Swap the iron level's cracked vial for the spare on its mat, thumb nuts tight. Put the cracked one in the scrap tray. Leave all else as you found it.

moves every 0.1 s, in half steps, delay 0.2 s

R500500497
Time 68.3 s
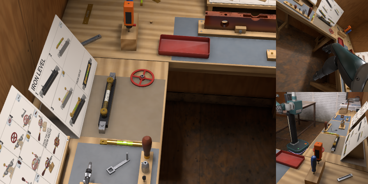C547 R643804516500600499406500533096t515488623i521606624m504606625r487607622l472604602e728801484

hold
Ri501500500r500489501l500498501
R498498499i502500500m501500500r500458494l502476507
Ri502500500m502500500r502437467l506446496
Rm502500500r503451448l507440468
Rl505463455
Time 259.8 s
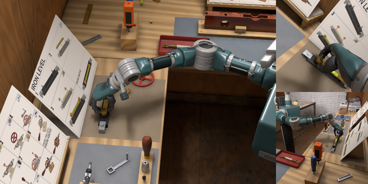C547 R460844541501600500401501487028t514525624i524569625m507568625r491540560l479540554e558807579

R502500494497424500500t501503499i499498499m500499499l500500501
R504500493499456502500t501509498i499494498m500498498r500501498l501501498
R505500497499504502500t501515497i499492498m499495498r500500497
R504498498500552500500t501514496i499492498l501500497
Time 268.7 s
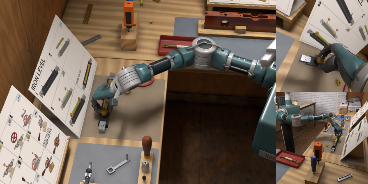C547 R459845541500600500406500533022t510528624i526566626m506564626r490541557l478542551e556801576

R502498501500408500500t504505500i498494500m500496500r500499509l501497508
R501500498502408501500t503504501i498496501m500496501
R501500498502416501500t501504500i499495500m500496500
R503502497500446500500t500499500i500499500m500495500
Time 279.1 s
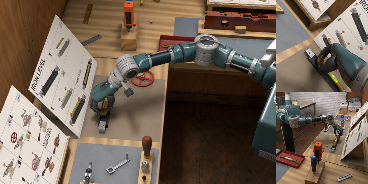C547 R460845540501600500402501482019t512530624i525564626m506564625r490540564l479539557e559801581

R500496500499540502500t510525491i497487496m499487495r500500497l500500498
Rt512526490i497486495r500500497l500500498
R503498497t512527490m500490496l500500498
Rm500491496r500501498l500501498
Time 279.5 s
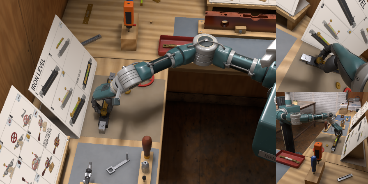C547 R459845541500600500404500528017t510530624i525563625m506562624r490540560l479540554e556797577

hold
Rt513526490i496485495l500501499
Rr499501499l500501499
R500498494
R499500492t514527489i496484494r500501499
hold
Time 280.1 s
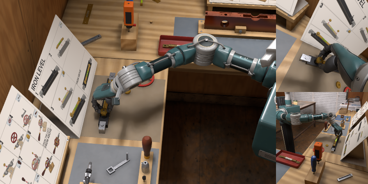C547 R460845541500600500404500529017t511531624i525563626m506561624r490541557l478541551e557798577

hold
R500500497t516527489r499502499
hold
hold
hold
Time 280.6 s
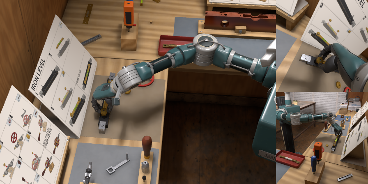C547 R460845541500600500404500529017t511530624i525563625m506561624r490542556l478542551e556798576

R501500493500506500500t511520493i497489496m499494497
R501500490500510500500t503506499i499497499m500498499
R501500490501512498500t500499500i500501500m500501500
R499500492501504498500t501499500i500501500
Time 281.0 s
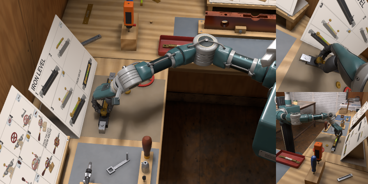C547 R460845541500600500404500529017t512530624i525563625m506561624r490543556l478542551e556798576

R501500493500470500500t502498500i500502500m500501500
R501500493500434500500t503498500i500503500m500502500
R502500494500414500500t503495500i500506500m501506500r500499502l500499501
R503500497500410500500t504500501i499496500m500502501r500497510l501497509
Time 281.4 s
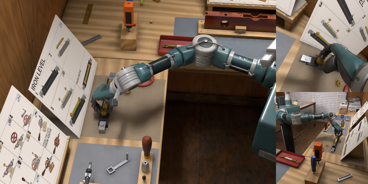C547 R459845540500600500404500527023t510527624i525565625m506564624r490543556l478542551e556798576

R503500500500408500500m500502501
R502500501500414500500t502501501m500501501r500499507
R501500498500442500500t501500500i500494500m500501500
R501500496502478501500t501509498i499496499m500496499l500501500
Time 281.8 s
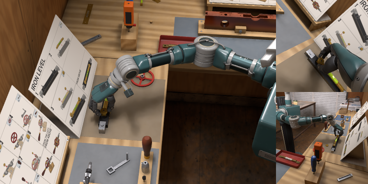C547 R459845540501600500406501467026t514525625i524564626m506568625r490540564l479538558e558804580

R503500497502524501500t502522494i498491497m500490497r500500497l500501498e505490512
R503500500500560500500t502523493i498491496l501500497
R501498498499580502500r500500497l501500497
R498498499500586500500t504522493i498488496m499491497r500500497l501501497
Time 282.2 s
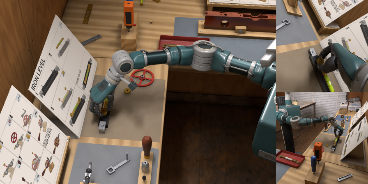C547 R459845540500600500413500450021t515527625i524562626m506564624r490540565l479539559e557805579

R500498500502588501500t506523492m499489495l501500498e488466477
R499498502502584501500t509526491i498489496m499487494r500500497l500500498
R502496501502556501500t511529489i497488495m499486493l500500498
R500496503500526500500t513530488i497488495m499484493r500501497l500500498
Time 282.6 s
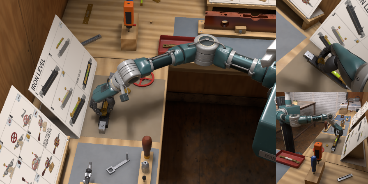C547 R459845540501600500400501504018t509530624i524560625m506566625r490540561l479540555e558800579

Rt515530488r500501497l500501498
Rt516530488l500501498
hold
R503498500500500500500t517530488r500501499l500501499
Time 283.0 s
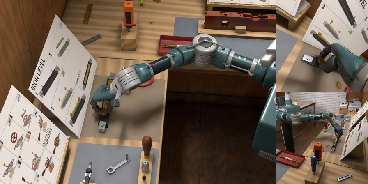C547 R459845539500600500404500528017t507531623i524559624m506566625r490541558l479540553e556798576

hold
Rt518530487i497488495r500501499
hold
R501498498500500500500t518530487m499483492r500501499
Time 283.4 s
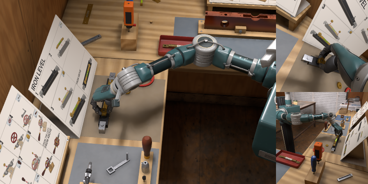C547 R459845539500600500404500528017t508531623i525559624m506566625r490542557l478541551e556798576

hold
hold
Rt517530487i496486494
R501498498t513522492i497490496m499488495
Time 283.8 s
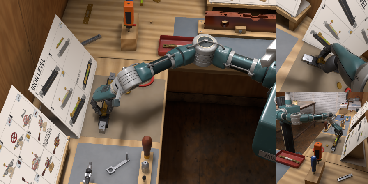C547 R459845539500600500404500527017t510531623i525559624m506566625r490543556l478541551e556798576

R502498501500498500500t504506499i499497499m500496499
R502498504502494501500t500499500i500501500m500501500
R502498504502494501500t500499500i500501500
R503494503501496498500t500501500
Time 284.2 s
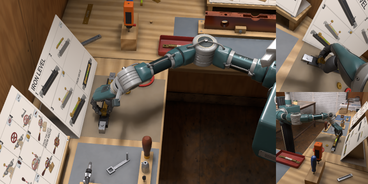C547 R459845539500600500403500526018t510530624i525560625m505566625r490543556l478541551e556798576

R505480504t500501500m500501500
R511466512500498500500t500497499i500503499m500505500
R527468539502494501500t503489500i500511500m500510501r500499504l500500503
R545484567500492500500t504490500i499512500m500508500l500499503
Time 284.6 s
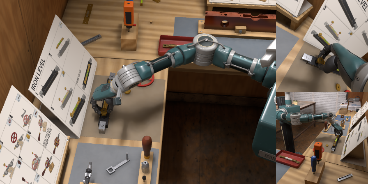C547 R459844540501600500403501522022t510528624i526563625m506567625r490543556l478541551e557797577

R554496588500492500500t503495501m500503500r500498507l501498506e555502583
R556500592500490500500t502499500i499502500m501499500r500500504l500499503e559506582
R557498590500490500500r500500503l500500503e566504577
R555504586498490499500m500499500r500500502l500500502
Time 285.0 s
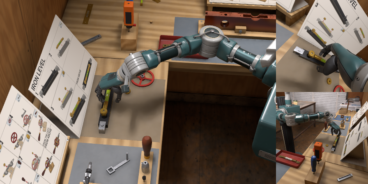C547 R467840552500600500402500518042t514519624i525574625m506576625r490541561l478540555e564796589

R550518580500492500500r500499503
R542532567500494500500i499500500
R528542545501496498500l501500501
R514538520
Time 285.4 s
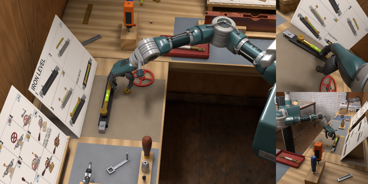C547 R477841571499600500401499512041t515519624i524574625m506574625r490541565l478540558e578798604

R505524504
hold
Rl500499501
hold
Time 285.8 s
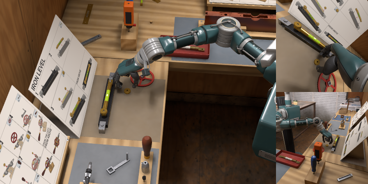C547 R481848577500600500400500510041t515519624i523574625m506574625r490540566l479540559e582802608

hold
hold
hold
R501498498
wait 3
R501510498i500501500e501516498
R501522498t501504500i500499500m500498500r500500499l500500499
R503530500t500501500r499500500
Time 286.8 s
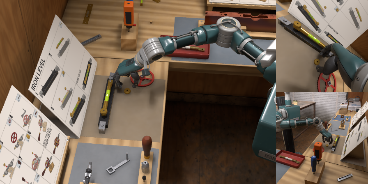C547 R481848577500600500401500510041t515519624i523574625m506574625r490540566l479539560e582802608

R503522500t500502500i500499500m500499500
R503522497t501507499i500497500m500497499r500500499l500501499
R503516497t500503500i500496500m500496500r500500501l500500501
R500510497t500503501r500500501
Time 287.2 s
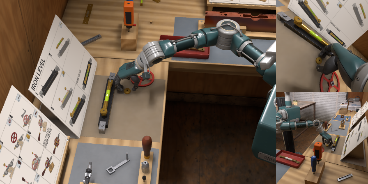C547 R481854578500600500400500510037t515521624i523573625m506573625r490540566l478539559e583806608

R501504498500498500500t500501501i500497501m500496501
Rt500503500i500497500m500496500
R503498497500500500500t500504500i500496500m500495500
Rt500504500i500495500m500495500
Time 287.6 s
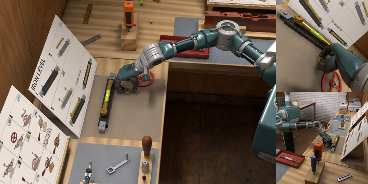C547 R481855578500600500400500509028t515525624i523569626m506568625r490540566l478539560e583807608

Rt500504500m500495500
Rt500503499i500499499m500499499l501500499
Rt500508498i500498499m500497498r500500498l501501498
Rt501514496i499495498m500495497r500500497l501500497
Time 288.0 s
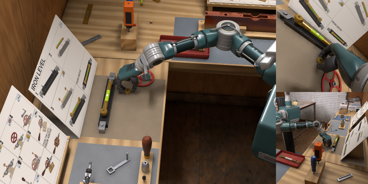C547 R482855578500600500400500510022t515527625i524565626m506564626r490540566l478539560e583807609

Rt501514496i499494498m500494497r500500497l501500497
Ri499493498m500493497r500500497l501500497
Rm500493498r500500497
Rr500500497l500500498
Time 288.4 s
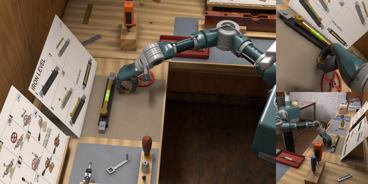C547 R482855578500600500400500510020t516529624i524566625m506564625r490540563l479539557e583807609

R501488498r500500497l500500498
R501470498
R500444497r500501497l500501498
R497418497
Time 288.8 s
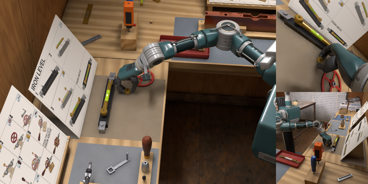C547 R482854578500600500400500510020t516529624i524566625m506563625r490540560l479539554e583807609

R490412499500496500500e492462491
R475428505500486500500r500501499l500501499e485468484
R461456509500474500500
R453480512500466500500
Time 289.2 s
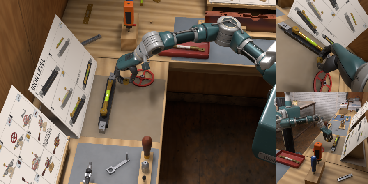C547 R480839578500600500400500508020t516529624i524566625m506563625r490541557l478540552e582801608

R449496514500464500500r500501499l500501499
R446500514500464500500
R453500512502468501500
R466502506502476501500
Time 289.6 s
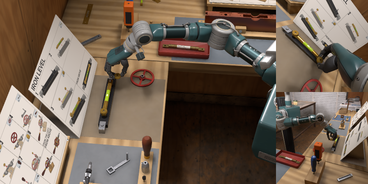C547 R470836581500600500401500485020t516529624i524566625m506563625r490542556l478542551e575800602

R482500503502486501500
R494498500
R500498500502498501500
hold
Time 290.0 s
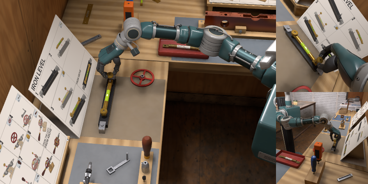C547 R463836583500600500404500470020t516529624i524566625m506563625r490542556l478542551e567801594

hold
hold
R503502497
R501506498
R500510500
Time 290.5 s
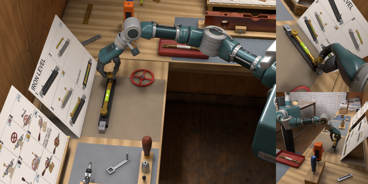C547 R463836583500600500405500470020t516529624i524566625m506563625r490542556l478542551e567801593

R500510500
R501510498
R501510498
R501510498
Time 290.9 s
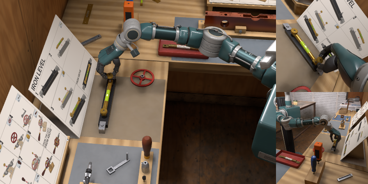C547 R463838583500600500405500470020t516529624i524566625m506563625r490542556l478542551e567802593

R501510498
R503510497
R503510497
R503510497
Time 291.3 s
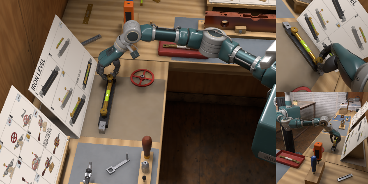C547 R463840584500600500405500470020t516529624i524566625m506563625r490542556l478542551e567804594

R503510497
R501510496
R501510496
hold
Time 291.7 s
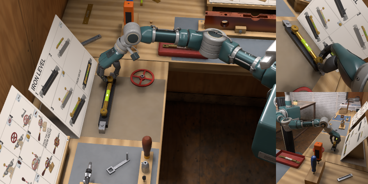C547 R463843584500600500405500470020t516529624i524566625m506563625r490542556l478542551e567805594

R501502498
hold
hold
R503502497500534500500t500515496r499501500
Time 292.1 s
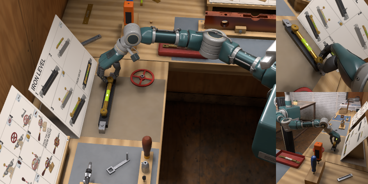C547 R463844583500600500405500470020t516529624i524565625m506563625r490542556l478542551e567806594

R503502497500570500500e513478516
R504502498500590500500e506480508
R503502497500594500500e489506488
R503502497500600500500e473524470
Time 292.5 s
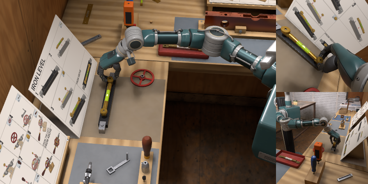C547 R463844583500600500400500499020t514529624i524565625m506563625r490543556l478542551e569804596

R503502497500612500500
R503502497500610500500t502510497i499496499m500495498
R501498496502580501500t500502500i500499500m500499500
R498498496503528500500t500499500i500501500m500501500
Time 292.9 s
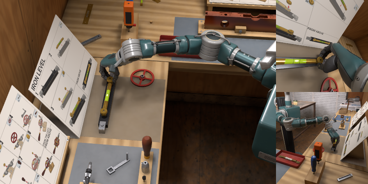C547 R464844583500600499423501564020t514529624i524565625m506563625r490543556l478542551e565805591

R500498497501458498500t500499500i500502500m500501500
R500498497501406498500t501499500i500503500m500502500
R503498500500386500500t501498500i500503500m500502500
R501498498500388500500t501501500i500500501m500498500r500498507l501498506e532510543
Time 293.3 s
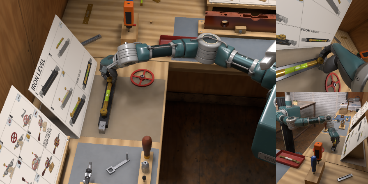C547 R463844583501600500425500567024t514527624i524567625m506565625r490543556l478542551e562804586

R501498498499396502500t501501500i500497501m500495500r501497510l501497509
R500494497500402503500i500496500
R501498496499412502500i500493500m500499500r500500504
R502498494499444502500t500505499i499496499m500498499r500500501
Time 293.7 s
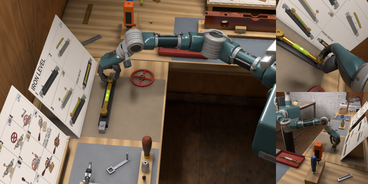C547 R463844583501600500400501498024t515527624i524567626m506564626r490540564l479539558e568807595

R502498494500484500500t501511497i499495498m500495497r500501498l500501498
R504498495502534501500t502517495i499493497m500492496r500500497l501500497
R503498497500572500500t502516496r500500497l501500497
R503498497500594500500r500500497l501500497
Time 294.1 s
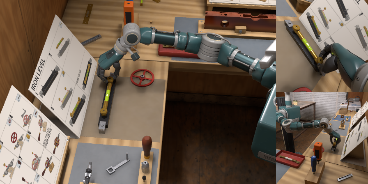C547 R463844583501600500405501469021t515528624i524565625m506563625r490540565l479539558e566809593

R501496496500604500500r500500497
R501498496502612501500t503514496r500500497l500500498
R501498496502622501500r500500497l500500498e451498437
R500496497502608501500t502508498i499496499m500495498r500500499l500500499
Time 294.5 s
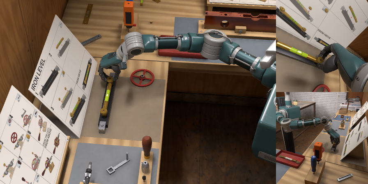C547 R463844583501600499405501532020t514529624i524565625m507563625r490540561l479539555e568807595

R500498497502572501500t500501500i500499500m500499500r500500501l500500501
R500496497502514501500t500499500i500501500m500501500
R501498498502446501500t501499500i500502500m500502500
R501498498502400501500t501498500i500503500m500502500r500500501e544514566
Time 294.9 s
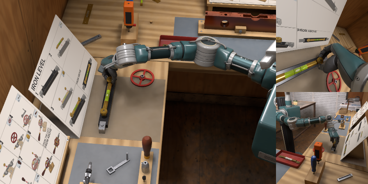C547 R463844583500600499441501581022t513528624i525565625m507564625r491540560l479539554e560806584

R503498500502388501500t500498500i500503500m500502500
R501496498502392501500t501501500i499497500m500499500r499500505l500500505e530510536
R500496497500398500500t501501500i499495500m500499500
R500498497500402500500
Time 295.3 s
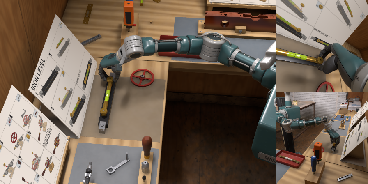C547 R464844583501600500404501529027t514526624i524568625m507566625r491540561l479539555e567808593

R501500496499416502500t501502500i500499500m500498500
R503500497500450503500t501509498i499497498m500496498r500500499l501500499
R504500498502494501500t501514497i499494498m499494498r500500497l501500497
R503498500500544500500t501515496i499493498m499494497
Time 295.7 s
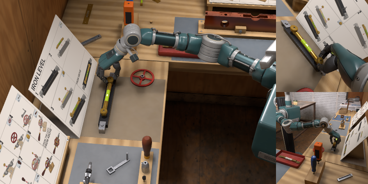C547 R463843583500600500405500468023t515527624i524565626m507565626r490540566l478539560e567810593

R501498498500578500500i499492498m500493497r500500497l501500497e510506513
R501498498500598500500t501514496r500500497
R501498498500604500500l500500498e486500483
R501498498500612500500t500514496r500500497l500500498
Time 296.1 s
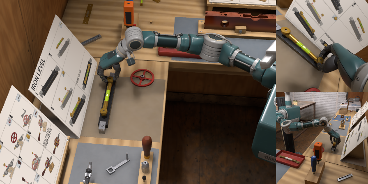C547 R463844583500600500400500500020t515529624i524565625m506564625r490540562l479539556e568811595

R500498497500620500500t500513496m499493498
R501498498502602501500t500506498i499496499m500497499r500500499
R501498498502562501500t501500500i500501500m500501500r500500502l500500501
R503498500500496500500t501500500i500502500r500500502
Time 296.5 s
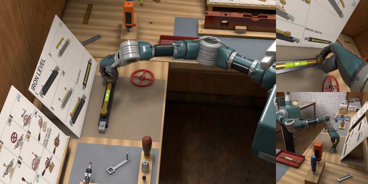C547 R463844583500600499429501571020t515529624i524564625m506563625r490540559l479540554e563809588

R503498500501432498500t501499500i500502500m500502500e529510546
R503500500501394498500t501499500i500503500m500502500
R501498498500386500500t500498500i500503500m500503500e541508553
R501498496499390502500t499500500i500497500m500496500r500501505l501499505
